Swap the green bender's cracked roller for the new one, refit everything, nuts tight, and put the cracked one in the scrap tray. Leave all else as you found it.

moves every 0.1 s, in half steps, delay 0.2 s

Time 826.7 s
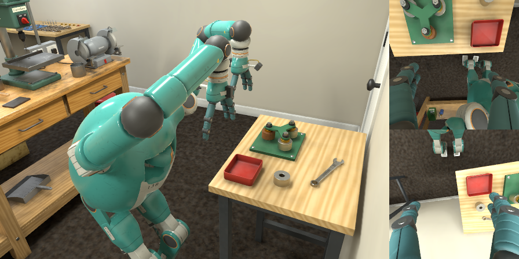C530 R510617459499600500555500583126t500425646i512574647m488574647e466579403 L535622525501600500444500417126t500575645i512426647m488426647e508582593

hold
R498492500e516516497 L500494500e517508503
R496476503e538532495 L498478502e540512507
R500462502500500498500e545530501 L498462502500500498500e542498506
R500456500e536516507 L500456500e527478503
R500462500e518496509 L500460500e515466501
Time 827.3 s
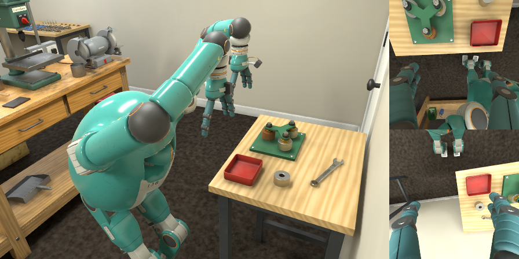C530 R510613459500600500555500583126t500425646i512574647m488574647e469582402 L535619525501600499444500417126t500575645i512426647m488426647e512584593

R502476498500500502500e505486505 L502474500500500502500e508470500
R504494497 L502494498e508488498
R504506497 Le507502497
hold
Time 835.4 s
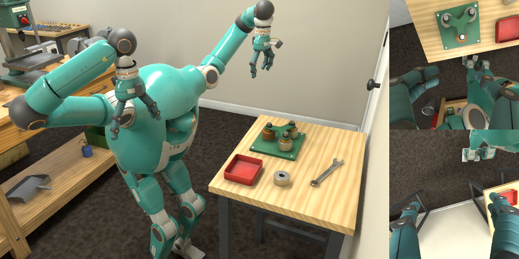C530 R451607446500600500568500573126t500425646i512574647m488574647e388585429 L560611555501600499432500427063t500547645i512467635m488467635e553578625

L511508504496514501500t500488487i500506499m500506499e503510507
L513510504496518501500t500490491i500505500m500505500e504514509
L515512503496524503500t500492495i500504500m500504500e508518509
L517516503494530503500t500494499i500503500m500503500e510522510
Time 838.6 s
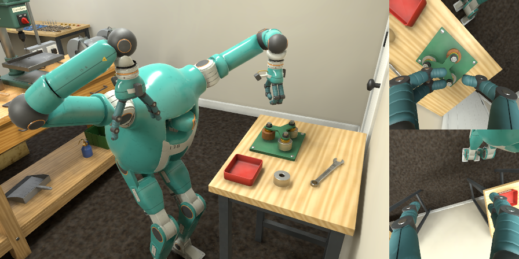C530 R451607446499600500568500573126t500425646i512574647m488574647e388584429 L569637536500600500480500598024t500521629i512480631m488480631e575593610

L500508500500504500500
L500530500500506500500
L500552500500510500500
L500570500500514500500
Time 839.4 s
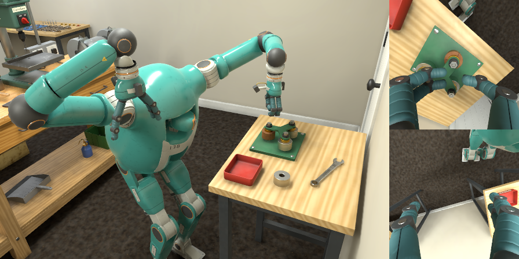C530 R451607446500600500568500573126t500425646i512574647m488574647e388584429 L569652536500600500493500600024t500521629i512480631m488480631e575596611

L502520500500502500500
hold
L500502500
hold
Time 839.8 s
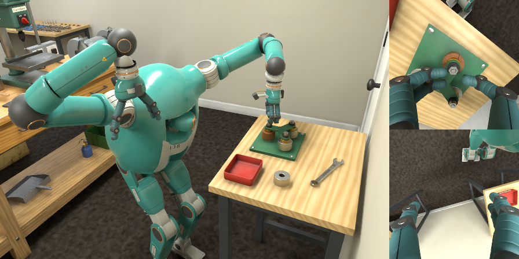C530 R451607446500600500568500573126t500425646i512574647m488574647e388584429 L569659536500600500497500600024t500521629i512480631m488480631e576598611

hold
L496510499
L491520498
L491522498
L496518501e500498498
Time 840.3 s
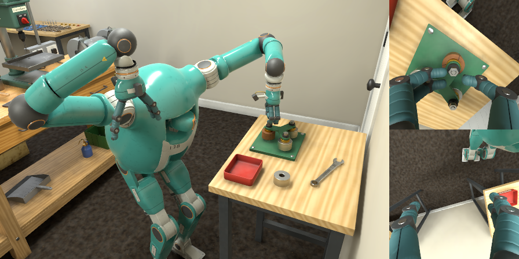C530 R451607446500600500568500573126t500425646i512574647m488574647e388584429 L568660536500600500497500600024t500521629i512480631m488480631e576599611

L500510500
hold
hold
hold
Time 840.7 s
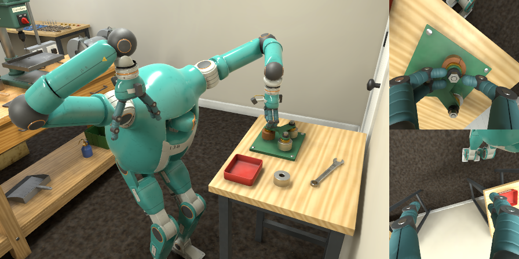C530 R451607446500600500568500573126t500425646i512574647m488574647e388585429 L568663536500600500497500600024t500521629i512480631m488480631e576599610

Lt500495500i500505500m500505500
hold
Li500505500m500505500
Lt500497500i500505500m500505500
Lt500502500i500505500m500505500
Li500505500m500505500
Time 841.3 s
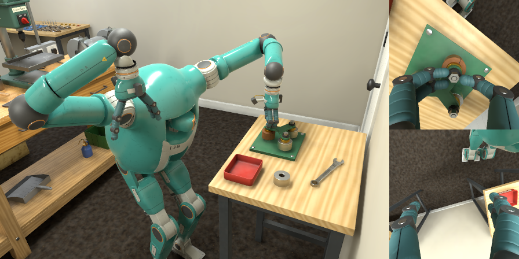C530 R451607446500600500568500573126t500425646i512574647m488574647e388585429 L568663536500600500497500600016t500517629i512484631m488484631e576599610

Li500505500m500505500
Li500505500m500502500
Lt500499500i500501499m500501499
Lt500496499i500502498m500502498
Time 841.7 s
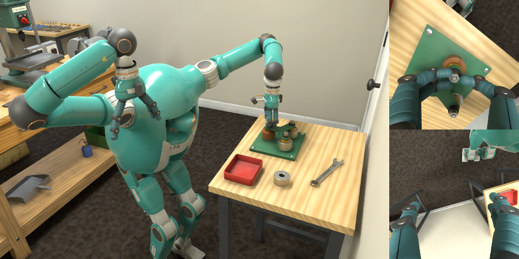C530 R451607446500600500568500573126t500425646i512574647m488574647e388585429 L568663536500600500497500600012t500519629i512489631m488489631e576599610

Lt500493497i500504497m500504497
Lt500491496i500507496m500507496
L500500502500474500500m500508496
L500500500500426498500t500491496i500508496m500509496
L500500500500394498500
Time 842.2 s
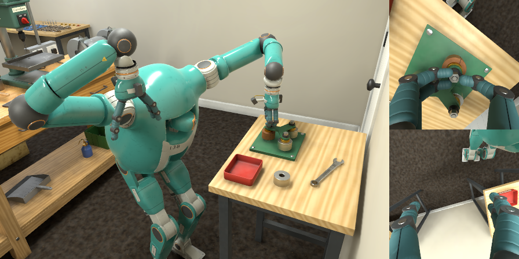C530 R451607446500600500568500573126t500425646i512574647m488574647e388585429 L568663536500600500495500600010t500516629i512490631m488489631e576599610

L500500500500384498500m500509495
L500502500502380500500i500509495e500494498
L500502500502380500500
L500502500500382498500
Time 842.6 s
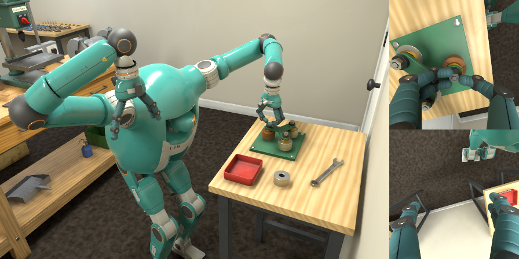C530 R451607446500600500568500573126t500425646i512574647m488574647e388585429 L568663536500600500427500568010t500516629i512490631m488489631e576599610

L500502500500382498500
L500502500500380498500
L500502498502380500500
L500502498502382500500e500494498
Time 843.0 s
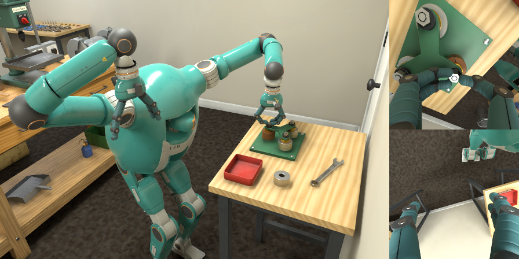C530 R451607446500600500568500573126t500425646i512574647m488574647e388585429 L568663536500600500401500486010t500516629i512490631m488489631e576598610

L500502498500382498500
L500502498500380498500
L500502498500380498500
L500502498502382498500
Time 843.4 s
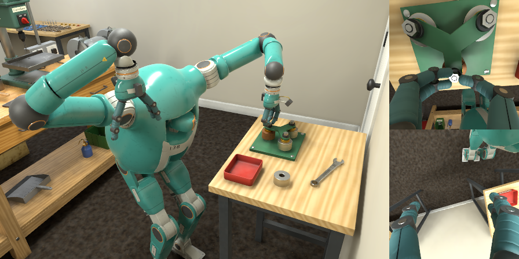C530 R451607446500600500568500573126t500425646i512574647m488574647e388585429 L568663536500600500449500414010t500516629i512490631m488489631e576598610

L500502498502382498500e500492498
L502502498500380498500
L502502498500380498500
L502502498500382500500
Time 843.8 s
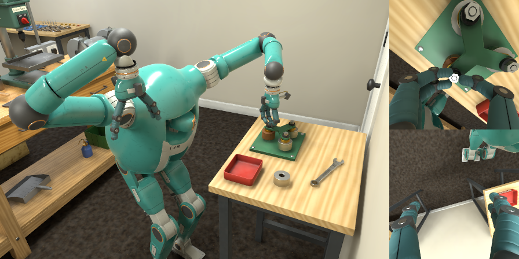C530 R451607446500600500568500573126t500425646i512574647m488574647e388585429 L568663536500600500535500406010t500516629i512490631m488489631e576597610

L502502498500382500500
L502502498502380498500
L502502498502380498500e500494498
L502502498500382498500
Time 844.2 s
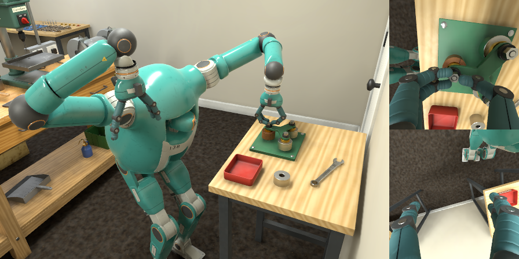C530 R451607446500600500568500573126t500425646i512574647m488574647e388585429 L568663536500600500595500468010t500516629i512490631m488489631e576597611

L502502498500382498500
L502502498500380498500
L502502500500380500500
L502502500500408500500
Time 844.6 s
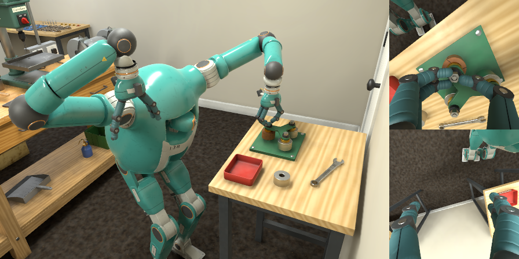C530 R451607446500600500568500573126t500425646i512574647m488574647e388585429 L568663536500600500585500553010t500516629i512490631m488489631e576597610

L502502500502454500500
hold
hold
L502502500498506500500t500494497i500507496m500507496
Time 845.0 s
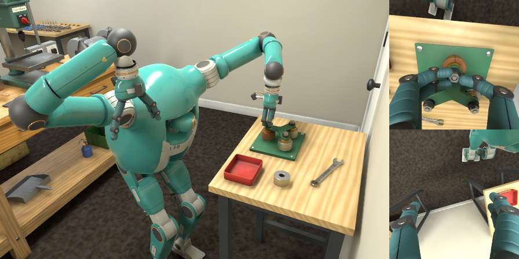C530 R451607446500600500568500573126t500425646i512574647m488574647e388585429 L568663536500600500545500589010t500516629i512490631m488489631e576597610

L502502500498516500500t500498499i500502499m500503499
L502502500500556500500t500501500i500499500m500499500e499494496
L502502500500596500500t500502500i500498500m500498500
L502502500498616500500t500504500i500496500m500496500
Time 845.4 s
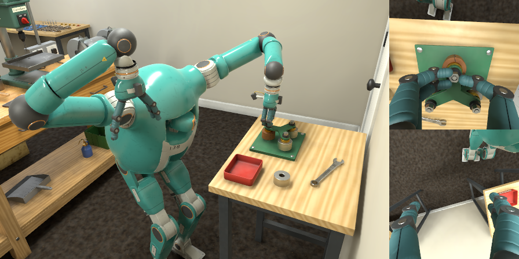C530 R451607446500600500568500573126t500425646i512574647m488574647e388585429 L568663536500600500554500584010t500516629i512490631m488489631e576597610

L502502500498618502500t500505500i500496500m500495500
L502500500500618502500t500503500i500492499m500494500
L500500500500618500500t500500501i500495499
L500498498498618500500e498496500
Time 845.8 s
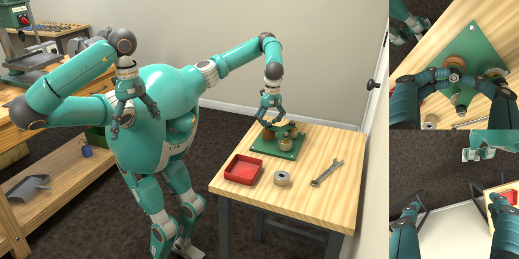C530 R451607446500600500568500573126t500425646i512574647m488574647e388585429 L568663536500600500599500516018t500521629i512486631m488485631e576597610

L500500500498618502500t500499500
L500500500500618502500
L500500500500618500500
L500500498498620502500
